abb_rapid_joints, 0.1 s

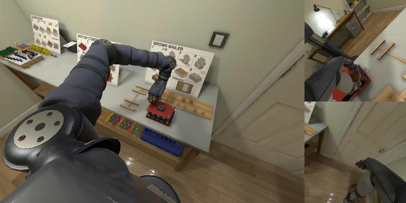R joints -8 64 54 127 79 -105 16, 358 -452 330, 0 0 -100, 100 0 0, 96, tips 15 -12 123, 21 106 124, 4 106 125, -13 107 122, -28 104 102. L joints 89 44 -112 76 113 -98 -150, 477 320 92, 3 0 -100, 100 1 3, 27, tips 15 -27 124, 25 -68 125, 6 -68 125, -10 -42 57, -22 -42 52. Torso joints 735. Base. Head 38 50. Camera 110 47 622, 50 40 -77, 62 -78 0
T_ROB_R: MoveAbsJ [-8.1,64.5,53.8,126.8,78.9,-105.0,15.8], vmax, fine, tool0;
T_ROB_R: g_MoveTo 96.0;
T_ROB_R: Set_thumb [14.9,-12.0,123.1];
T_ROB_R: Set_index [21.1,105.6,124.2];
T_ROB_R: Set_middle [3.9,106.2,125.3];
T_ROB_R: Set_ring [-12.6,106.7,121.6];
T_ROB_R: Set_little [-28.2,104.4,102.2];
T_ROB_L: MoveAbsJ [89.2,44.0,-111.9,76.5,113.1,-98.4,-150.0], vmax, fine, tool0;
T_ROB_L: g_MoveTo 26.7;
T_ROB_L: Set_thumb [14.8,-26.7,123.9];
T_ROB_L: Set_index [24.9,-68.4,125.3];
T_ROB_L: Set_middle [5.7,-68.3,124.9];
T_ROB_L: Set_ring [-10.2,-42.0,56.6];
T_ROB_L: Set_little [-22.1,-41.6,52.0];
Set_torso [735.2];
Set_base [0.0,0.0,0.0];
Set_head [38.4,50.4];

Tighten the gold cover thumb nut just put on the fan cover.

T_ROB_R: MoveAbsJ [-8.0,64.5,53.9,126.8,79.0,-105.1,15.8], vmax, fine, tool0;
T_ROB_L: MoveAbsJ [87.8,48.8,-109.7,75.1,121.7,-91.8,-131.8], vmax, fine, tool0;
T_ROB_L: g_MoveTo 30.4;
T_ROB_L: Set_thumb [14.8,-24.4,123.9];
T_ROB_L: Set_index [24.6,-70.1,125.3];
T_ROB_L: Set_middle [5.7,-68.7,125.0];
T_ROB_L: Set_ring [-10.2,-41.0,62.6];
T_ROB_L: Set_little [-21.5,-40.5,55.7];
Set_head [38.2,50.4];
